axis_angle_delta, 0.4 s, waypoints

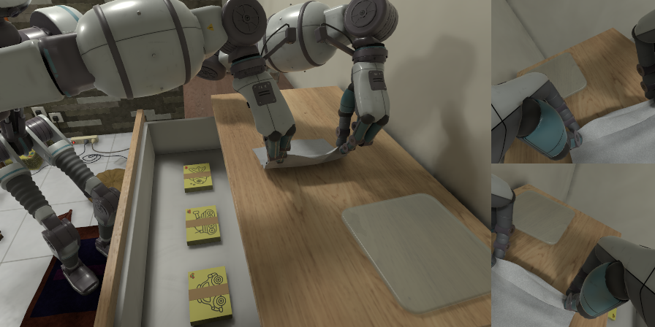R 908 136 1016, 1 22 -98, 75 -64 -13, 0, tips 22 48 154, 25 64 155, 9 56 79. L 1012 252 1016, -18 -3 -98, -75 65 11, 0, tips 23 -48 152, 25 -67 154, 9 -56 79. Camera 1126 -307 1377, -44 65 -62, 83 56 1

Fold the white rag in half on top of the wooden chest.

right position: 0.0 0.0 0.1; rotation: -0.17 -0.98 -0.08 0.2; gripper: 0.0; thumb: 0.4 4.0 -1.9; index: 0.8 -3.9 -2.1; middle: 0.0 0.0 0.0
left position: -0.1 0.1 0.1; rotation: 0.17 -0.98 0.13 0.4; thumb: 0.3 -3.3 -1.5; index: 0.6 3.0 -1.5; middle: 0.0 0.0 0.0
